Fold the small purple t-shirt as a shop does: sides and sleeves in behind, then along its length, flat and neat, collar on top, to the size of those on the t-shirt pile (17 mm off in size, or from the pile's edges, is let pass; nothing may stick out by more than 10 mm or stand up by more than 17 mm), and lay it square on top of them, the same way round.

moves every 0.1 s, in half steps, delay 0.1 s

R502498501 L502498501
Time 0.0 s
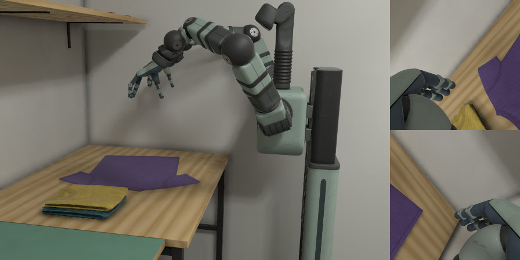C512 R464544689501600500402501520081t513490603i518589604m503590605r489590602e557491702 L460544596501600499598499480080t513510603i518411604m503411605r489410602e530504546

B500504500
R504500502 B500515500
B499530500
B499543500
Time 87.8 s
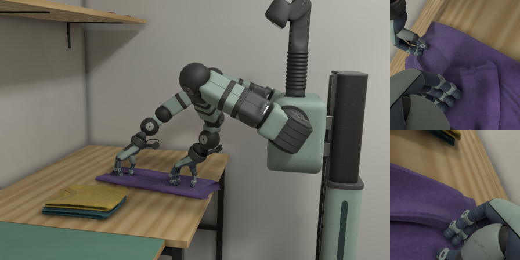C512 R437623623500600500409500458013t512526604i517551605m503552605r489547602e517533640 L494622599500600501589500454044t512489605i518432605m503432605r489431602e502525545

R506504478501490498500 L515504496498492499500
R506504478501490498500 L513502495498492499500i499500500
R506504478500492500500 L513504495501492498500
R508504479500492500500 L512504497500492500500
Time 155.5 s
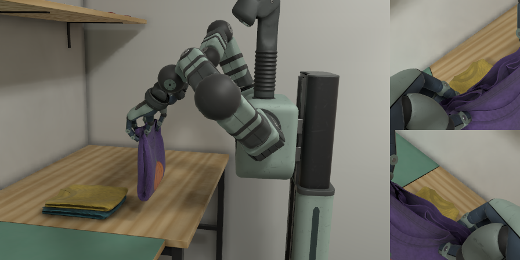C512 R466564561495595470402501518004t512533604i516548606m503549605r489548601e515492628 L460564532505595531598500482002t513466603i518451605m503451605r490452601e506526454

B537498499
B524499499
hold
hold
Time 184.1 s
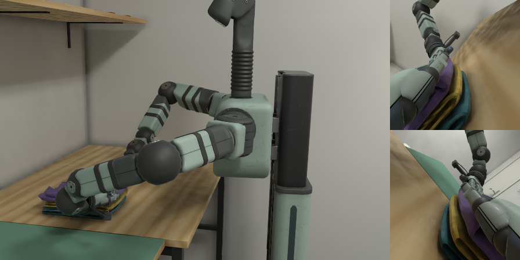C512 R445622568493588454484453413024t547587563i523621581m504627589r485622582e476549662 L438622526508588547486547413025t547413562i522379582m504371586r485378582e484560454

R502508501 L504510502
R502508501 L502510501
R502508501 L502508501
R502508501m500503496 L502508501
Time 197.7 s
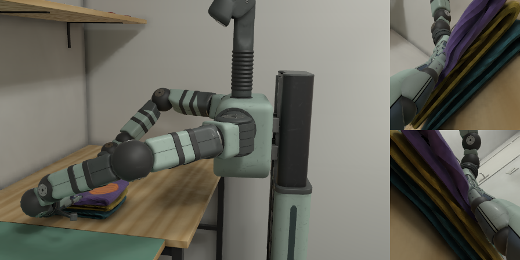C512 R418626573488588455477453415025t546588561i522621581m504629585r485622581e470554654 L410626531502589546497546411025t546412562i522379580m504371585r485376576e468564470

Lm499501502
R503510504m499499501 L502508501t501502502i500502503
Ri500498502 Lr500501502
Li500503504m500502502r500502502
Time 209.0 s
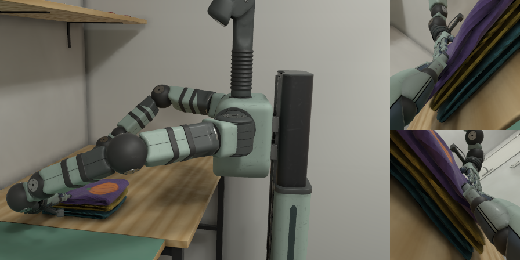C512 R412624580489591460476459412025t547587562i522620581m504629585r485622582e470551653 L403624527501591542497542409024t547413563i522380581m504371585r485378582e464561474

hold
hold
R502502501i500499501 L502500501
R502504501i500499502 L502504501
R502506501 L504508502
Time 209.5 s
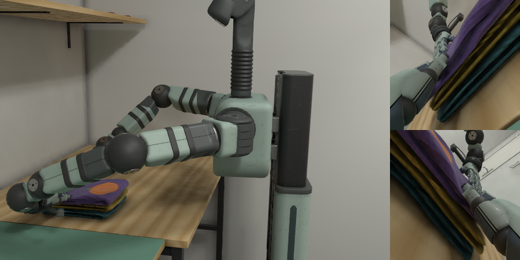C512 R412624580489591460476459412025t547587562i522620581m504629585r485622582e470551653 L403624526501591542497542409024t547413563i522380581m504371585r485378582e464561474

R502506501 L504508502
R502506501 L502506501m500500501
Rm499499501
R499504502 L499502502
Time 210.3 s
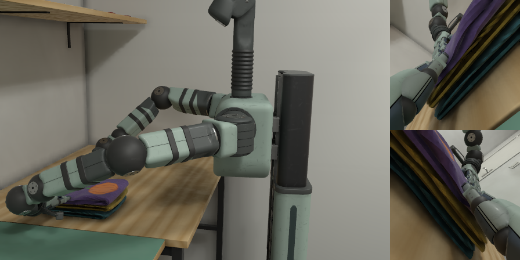C512 R412625580488591460477458412025t546587562i523621580m504629585r485622582e469552652 L402626527501591543497543410025t547413562i523379581m504371586r485378581e463563476

R495504502t497501501i499498503 L497500501
R496502503t497501501m500498502 L497500501i499501502
hold
Rm500499501 Li499502502
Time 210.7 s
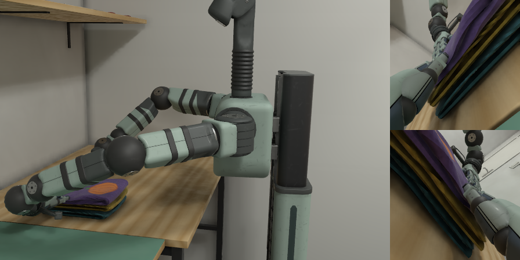C512 R411625580489591460477458412025t544588562i523621581m504629586r485622582e469553652 L401626527501591542497542410025t547413562i523379581m504372585r485378582e463563477

Ri498497503 Li499501501
hold
Rm500498501 Li499502501
Li499502502
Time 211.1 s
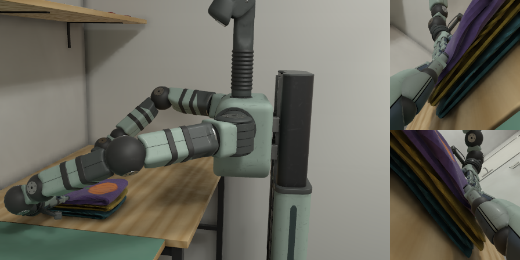C512 R411625580489591460477458412024t544588562i523621581m504629586r485622582e469553652 L401626527501591542497542410025t547413562i523379581m504372585r485378582e463563477

Rr500499500
Ri498497503
hold
hold
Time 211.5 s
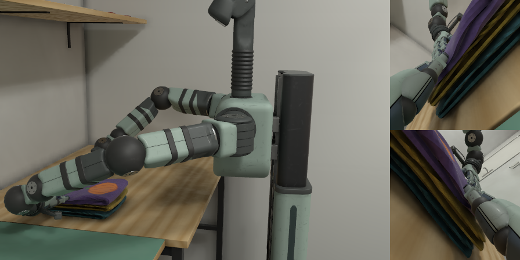C512 R411625580489591460477458412024t544588562i523620581m504628585r485621582e469553652 L401626527501591542497542410024t547413562i522379581m504372585r485378582e463563477

Lt500501500
Rm500499502r500499501
hold
Ri498497504r499499502 Li500502503
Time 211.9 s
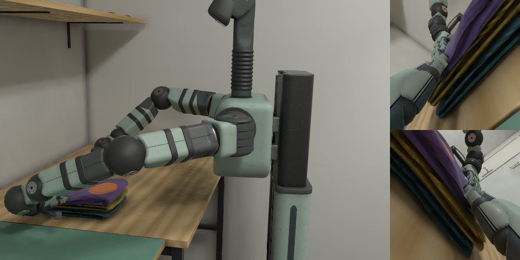C512 R411625580489591460477458412024t544588562i523620581m504628586r485621582e469553652 L401626527501591542497542410025t547413562i522379581m504372585r485378582e463563477

Rm500499501 Lt498499500
Rr499500501 Lt500499500r499500500
Lt500499500i499502502
Ri498497503 Li499501501
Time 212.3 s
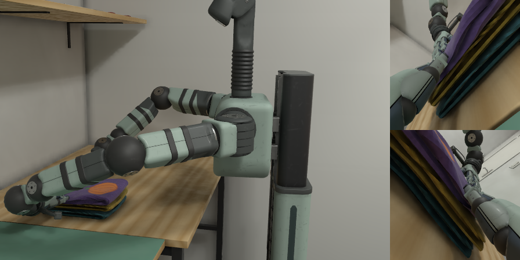C512 R411625580489591460477458412024t543588562i523620582m504628586r485621582e469553652 L401625527501591542497542410024t547413562i523380582m504372585r485378582e463563477

Rm500500501 Li499502501
Lt501501500
hold
Rm500499500r501500500 Lt500500501
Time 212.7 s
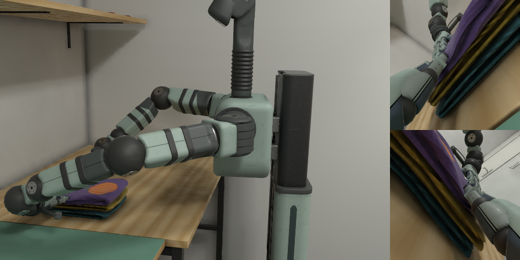C512 R411625580489591460477458412024t543588562i523620581m504629586r485621582e469553652 L401626527501591542497542410024t547413562i522380581m504372585r485378582e463563477

Rm500501499 Lr500501500
Ri498497503
hold
Rm500501498 Li499502503
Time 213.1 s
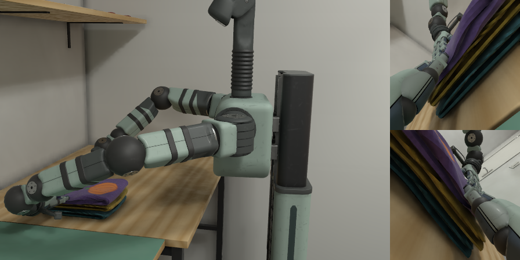C512 R411625580489591460477458412025t543588562i522620581m504630585r485622582e469553652 L401626527501591542497542409024t547413563i522380581m504372585r485379581e463563477

Lr501500501
Rm500500499
Rm500501498
Rm500501497r499500500 Li500502502
Rm500501497
Rm500501496 Lt500500499r499500500
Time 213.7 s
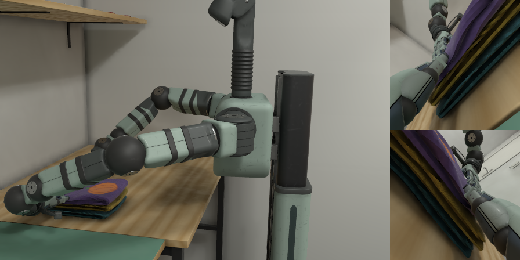C512 R411625580489591460477458412024t543588562i522620581m504629586r485622582e469553652 L401625527501591542497542410024t547413563i523380581m504372585r486378582e463563477

Rm500502495
Rm500502494
Rm500500501r501500500
Rm500499504 Lt500500501
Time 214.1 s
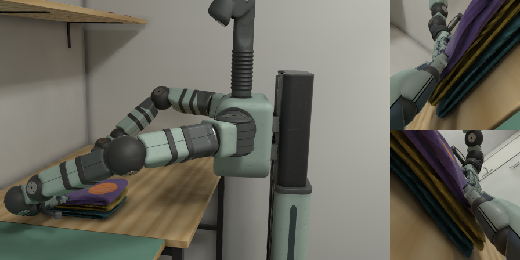C512 R411625580489591460477458412025t543588562i522620581m504631581r485622582e469553652 L401626527501591542497542410024t547413562i523380581m504372585r485378582e463563477

hold
Rm500498503r500499501
Ri498497504 Li499501502
hold
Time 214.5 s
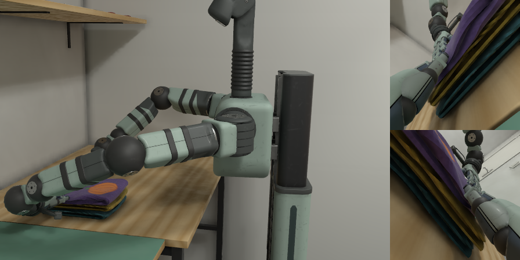C512 R411625580489591460477458412024t543588562i522621581m504630585r485622582e469553652 L401625527501591542497542410024t547413563i523379581m504372585r485378582e463563477

Rm500500499
Rm500499500
hold
Rm500499501 Lr501500500
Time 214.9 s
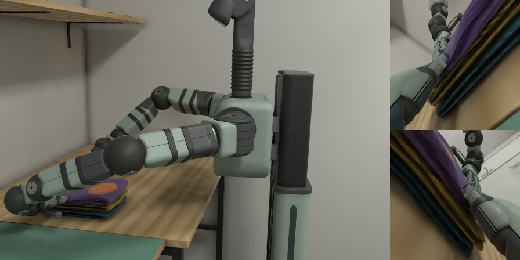C512 R411625580489591460477458412024t543588562i522620581m504629585r485622582e469553652 L401625527501590543497543410024t547413563i522380582m504372585r486378581e463563477

Ri499497503
Li500501501
hold
Li500501500
Li499501500r499500500
R499500502m500499501 L502498501i499501500
R501488503 L502484501i499501500
R501476503 L502472501i500501499
R501474503 L504468502497500501500i500501498
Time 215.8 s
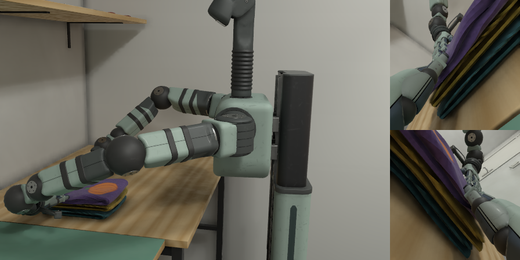C512 R411623580489591460477459412023t543588563i522619583m504628586r485621582e470550653 L401624527501591542497542410023t547413563i522382585m504372585r485378581e463561476

R507478499t503499500i500501500m500501500 L509474500i501497495
R519484498i501502498 L519484498i501498496
R529492494500498500500i501502497e509494513 L529492496i500498498
R538496494m500500499 L538496494500502500500i500499500e518498473
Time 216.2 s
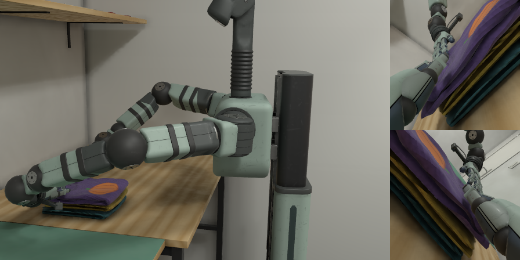C512 R413620580489591461476459412024t545588563i522619583m504630585r485621582e471547654 L404619527501591542497542409024t547413563i523380581m504372585r485378581e466557472

R538498494500498500500t501500500m500499500 L540496495
R529500496500498500500 L530500497500502500500
R516504499m500499500 L516504499
R509510500m500499500 L506510501
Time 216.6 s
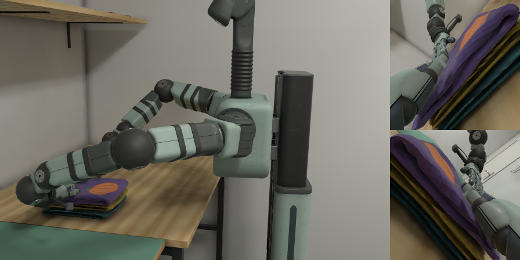C512 R419620579489591461478459411024t547587563i522620581m504627589r485621582e473546657 L410619525501591542495542409024t547413563i522379581m504372585r485378581e469557467

R504512500t501500500m500499500 L504512500
Rm500504495
hold
R504500502 L504498502
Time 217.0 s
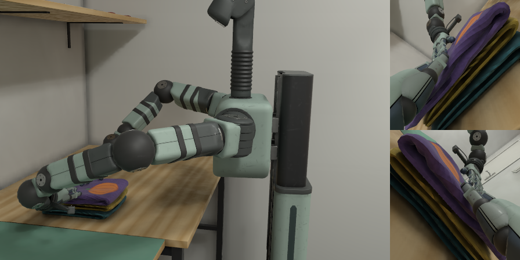C512 R420621579490591460478459411023t548587563i522620581m504625591r485621582e472547656 L411621525502591542495542409024t547413563i522379581m504372585r485378581e469558467

Rt499500500
hold
Rm500499500
R502504501m500503497 L502504501
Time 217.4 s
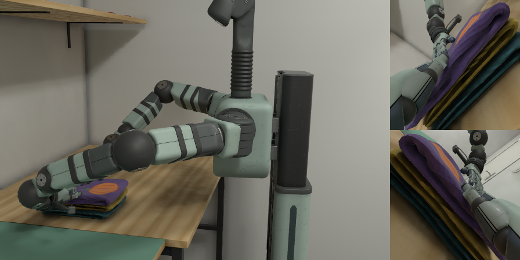C512 R420622579490591460478459412023t546587562i522620581m504625590r485621582e472547657 L411621525501591542495542409024t547413563i522379581m504372585r485378581e469558467

R502510501 L502514501
R502516501m500504495 L502518501
R502516501m500501498 L502516501
R502512501m500501498 L502510501
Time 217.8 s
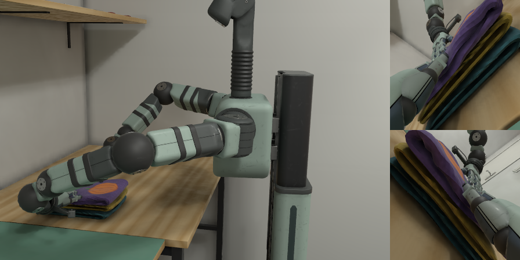C512 R420624579489591460478459412025t546587562i522621581m504628587r485621582e472549656 L411625525502591542495542409024t547413563i522379581m504372585r485378581e469559468

R502508501i500500501m500500498 L499506502
R497508501m500500498 L497504501m500500501
R495506502m500500498 L495504502
R495506502m499500497 L495502502i500501501r500501501
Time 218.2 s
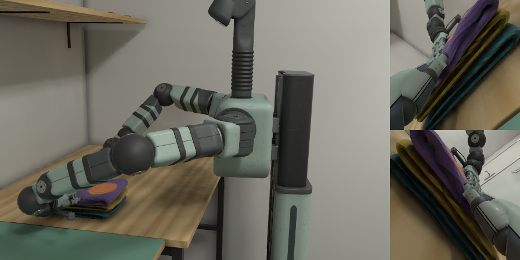C512 R419625579489591459478458412026t547587562i523622580m505629586r486622582e471550656 L410625526502591542495542409025t547413563i523379580m504370585r485378581e468560469

R493506501i500498502r499500500 L493500501
R492504503m498500497 L492500503
R491504505m499500498r499500500 L492502503r500501501
R492504503i498497503m499501498 L492500503i499501502
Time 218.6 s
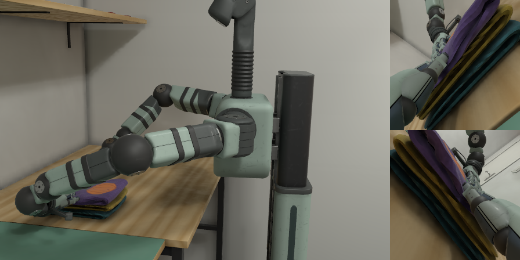C512 R418625579489591460479458412026t547587562i524622580m503630582r486622581e471551655 L408625526502591542495542409025t547413563i523379580m504370585r486378581e467561470

R492502503m500502499 L492500503
R492502503m500499504r499499501 L492500503i499502502m499502502
R492504503i497497504 L492500503t500500499i499501501r499501501
R492504503 L492500503
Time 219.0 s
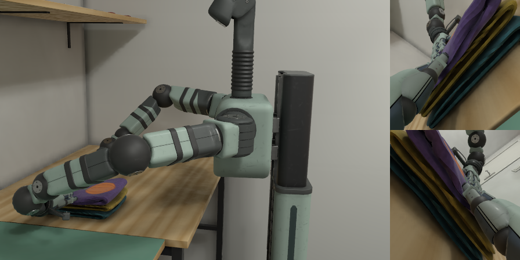C512 R416625579489591460479458412026t547587562i523621580m503630584r485622581e471551654 L407625526502591542495542409025t547413562i523379581m504371586r486379582e466561472

R492502503t499500501r499499501 L492502503i499502502m498501502
R492504503 L492502503
R492504503r499499501 L493500501t500500501i499502502
Rm500498502 L495500502m499501500
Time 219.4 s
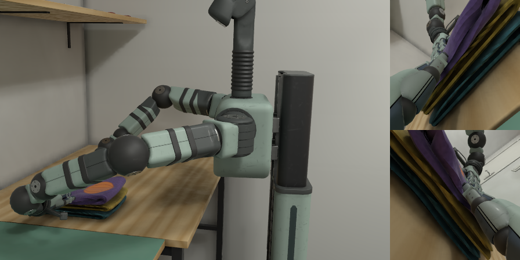C512 R414625579489591459479458412026t547587562i523621581m504630585r485622582e470552654 L405625526501591542495542409025t547413562i523380581m503371586r485379582e465562473

Ri498497503 Li498502501
Rt498500500m500498502r500499501 Lm499500499
Ri498497503 Lm499500499
R498504504 Li499501501m499500499r500499500
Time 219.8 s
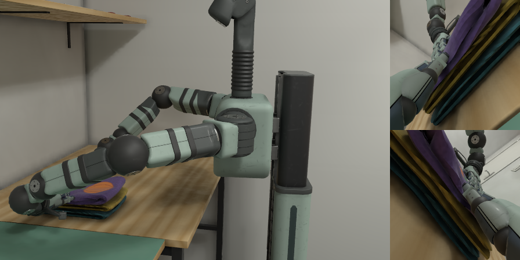C512 R414625579489591459479458412025t546587562i522620581m504629585r485621582e470552654 L405625526501591542495542410024t547413562i521381581m503372587r485379582e465562474

Rt498500501 Lm499500498
Rt496501501m499498502 Li500500502m499500498
Lm499500498r500500499
Rt496501500r500500501 Lm499500497
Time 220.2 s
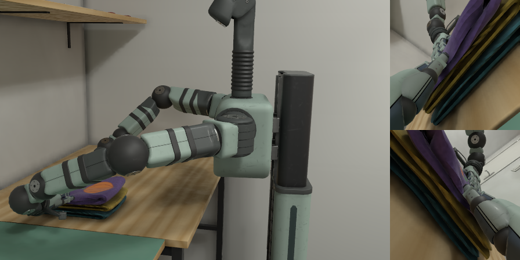C512 R414625579489591459479458412024t543588563i522620581m504629585r485621582e470552654 L405625526501591542495542410024t547413562i521379582m504372587r485378582e465562474

Rt498501500r500501500 Li501501501m499499496r500499498
Li501500500m499498494r500499498
Rt500499500m499499503r500500499 Li501500499m500499497
Rt500499500r500501499 Lm501499500
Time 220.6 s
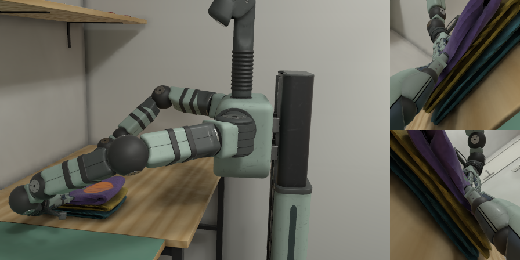C512 R414625579489591459479458412024t542588562i522620581m504629585r485622582e470552654 L405625526501591542495542409025t547413562i522379582m503370581r485379583e465562474

Rr500501498 L502502501i500499499m501501504
Li500500499m501499501r500499497
Rr500501498 Li500500498m500502503r500499497
Rm498498502 Lr499499496
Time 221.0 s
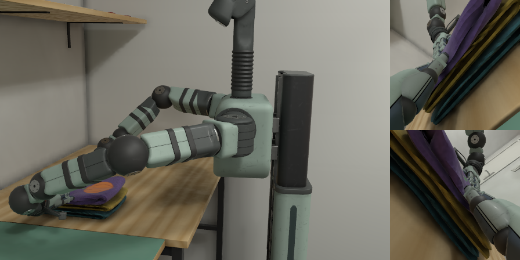C512 R414625579489591459479458412025t542588562i522620581m504629586r485622582e470552654 L405625526501591542495542409025t547413562i523379580m504370584r486379583e465562474

Li500501500
Lt499500500i500502502r499498495
Rr499501497 Li500503503r500500497
Rr499501496 Li500503504m500501502r500501502
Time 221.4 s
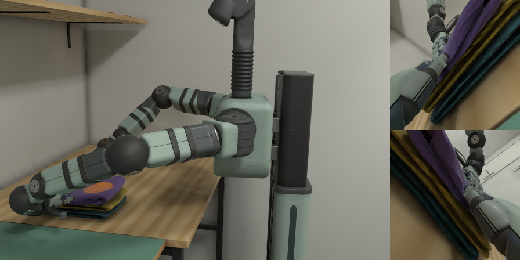C512 R414625579489591459479458412025t542588562i522620581m503629586r485622582e470552654 L405625526501591542495542409025t546413562i522380580m504371584r485377578e465562474

R501502503t500501500m499498502 L502498501i500503504
R501492503r500502495 L502488501
R500482504r500500501 L503478499i500502503r501502503
R501476503t501500500 L503472499i500501501m500501501
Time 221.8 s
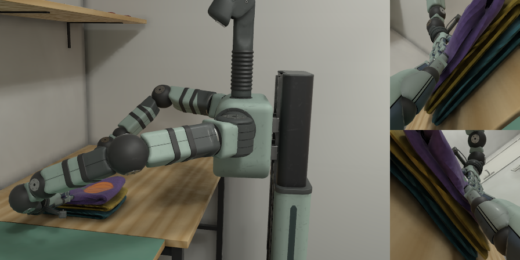C512 R414623580489591460478459412022t543588562i521619583m503628587r485624578e470550654 L405623526502591542496542409023t546413562i522382583m504371586r485379581e465560473

R504476502t503499500m501500500r501497505 L503472499i500499499r500500501
R505476504t504499500i501502499m501501499r500499502 L503474499i500498498m500500499
R505480507i502502498m501502498 L503478495
R513480515497500501500i502502498 L506480483
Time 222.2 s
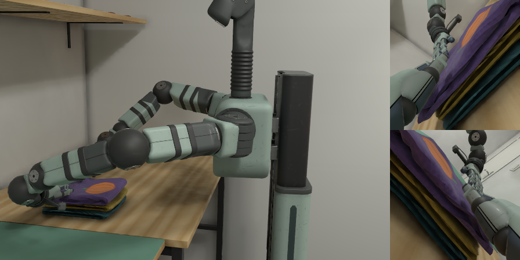C512 R415618581490591460478459412024t547587562i522620583m504629586r485622582e472547655 L405618525501591542495542409024t546413562i522380582m504372586r485379582e466557471

R523482527497502501500 L508482470503498499500
R531482542497504501500 L509482458504496500500
R534486548497506501500 L511484450
R534490545497504501500 L511490450502498501500
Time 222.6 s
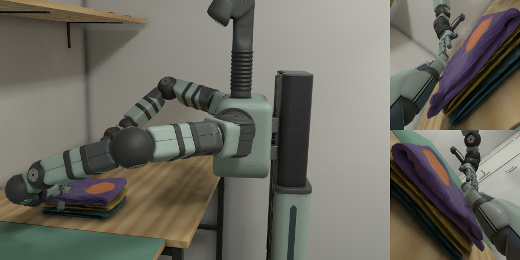C512 R421615589487590459475457413025t547587562i523620582m504629585r485622582e477543663 L407615516501590544497544410024t546413562i522380582m504372586r485379582e470556467

R531496542497504501500 L511494454503498499500
R528498538497504501500 L509498460503496499500
R525498535497502501500 L507498463
R524498534497502501500 L509498464502498501500
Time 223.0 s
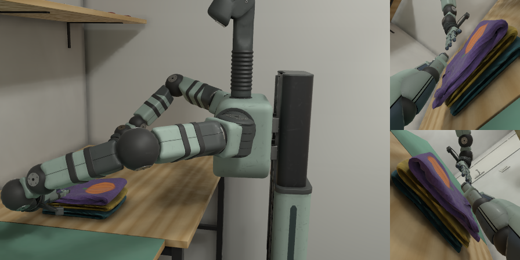C512 R426615596486589458474455415025t547587562i523620582m504629585r485622582e484542670 L408614508500589545499545411024t546413562i522380582m504372586r485379582e472556464

R521498530497502501500 L508498470504498502500
R514500518e514508516 L506500483
hold
R502500501 L502498501
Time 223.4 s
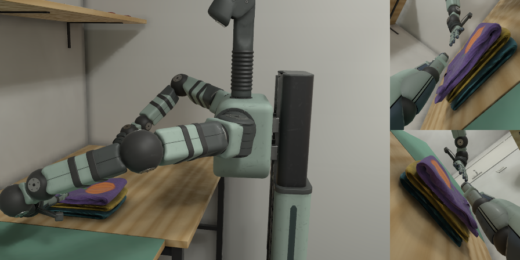C512 R428614600485589457473454415025t547587562i523620582m504629585r485622582e487542674 L409614504499589547500547411024t546413562i522380582m504372586r485379582e474557462

hold
hold
hold
R487496476497508492500 L500496527500494491500
R473494451494516484500 L497496552500488482500
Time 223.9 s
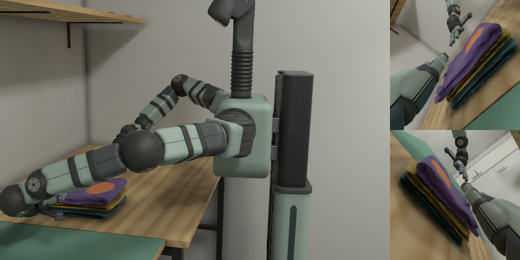C512 R428615600486589457472454416025t547587562i523620582m504629585r485622582e486542673 L409614504499589546501546411024t546413562i522380582m504372586r485379582e474556462

R466496441494518481500 L496496563499486479500
R468498447494516484500 L496496558500486482500
R473496451495514487500 L497496552499486484500
R476498457495514487500 L497498547500488487500
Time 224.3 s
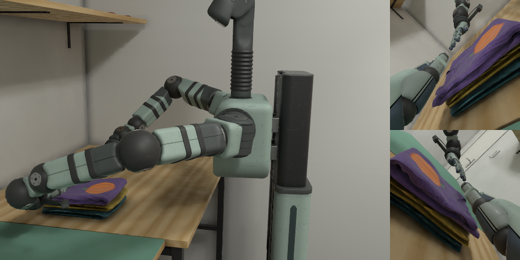C512 R421614588492589454456456422025t547587562i523620582m504629585r485622582e479544665 L407614517507588546516545412024t546413562i522380582m504372586r485379582e472557464

R478500463496512489500 L498500541501490489500
R481502466495510491500 L499504535500492491500
R485504475497508492500 L499504529499494493500e488516510
R489506481498506495500 L500506522499496493500
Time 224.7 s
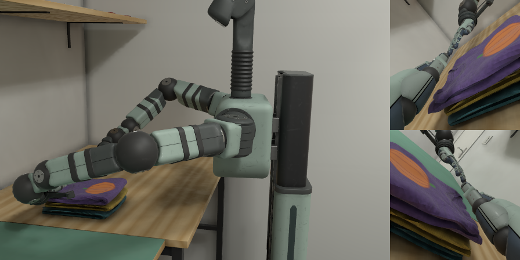C512 R416615579496588452445458427025t547587562i523620582m504629585r485622582e475546660 L407614525512588547527542413024t546413562i522380582m504372586r485379582e471559466

R495510488499504497500 L501510516500496496500
R497514492499502497500 L499514511
R498520495 L501518507500498500500
R499524497 L502524505
